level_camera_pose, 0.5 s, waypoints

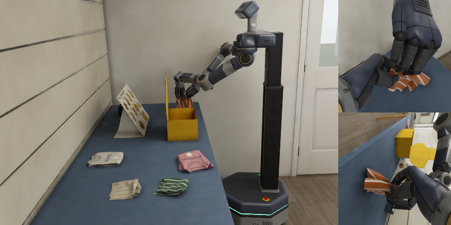R 126 612 2474, -77 64 1, -2 0 -100, 2, tips 16 42 123, 21 58 125, 4 60 124, -13 55 121, -27 57 109. L 75 633 2476, 0 100 7, -3 7 -100, 1, tips 16 -41 122, 21 -57 124, 4 -57 124, -13 -54 122, -28 -55 109. Base. Camera 728, -1 29 96, 100 4 0
R531653869423564501498500400002t500500500i500500500m500500500r500500500l500500500 L519658869500600507497507400001t500500500i500500500m500500500r500500500l500500500 B500500500

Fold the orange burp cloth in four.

R532649869423564502498500400000t500506498i500494498m500498499 L519652869500599510497510401000t501493498i499506499m501502500r500501500l500501500
